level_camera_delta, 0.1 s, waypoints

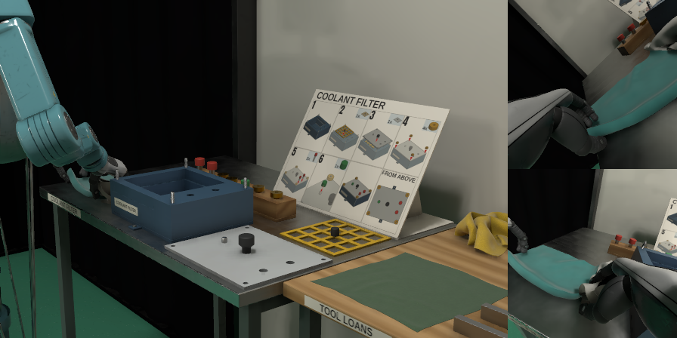R -369 483 1706, -31 87 40, 79 0 61, 25, tips 15 27 124, 21 67 126, 4 67 125. L -490 489 1908, 21 97 15, -76 26 -59, 32, tips 15 -24 125, 21 -70 125, 4 -71 125. Base. Camera 511, 0 24 97, 100 0 0

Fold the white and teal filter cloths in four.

R500500500500500501508t500495500i500505500m500506500 L497497497500500501506t500504500i500497500m500497500 B500500500
